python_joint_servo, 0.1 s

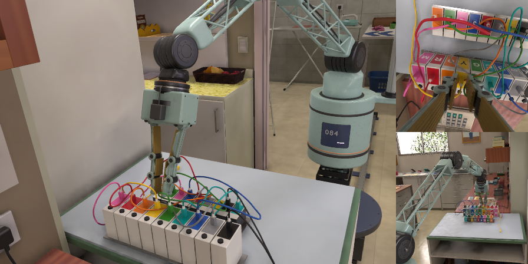R joints 17 55 61 8 45 -22, 1105 -293 157, 35 -1 -93, 0 100 -1, 20. Torso joints 49. Base. Camera 1692 170 597, -80 -47 -38, -48 87 -7
arm.servo_j([0.296, 0.952, 1.067, 0.140, 0.778, -0.383])
arm.gripper.move(0.020)
torso.move(0.049)
base.move(0.000, 0.000, 0.000)

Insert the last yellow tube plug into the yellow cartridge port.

arm.servo_j([0.304, 0.904, 1.090, 0.137, 0.818, -0.389])
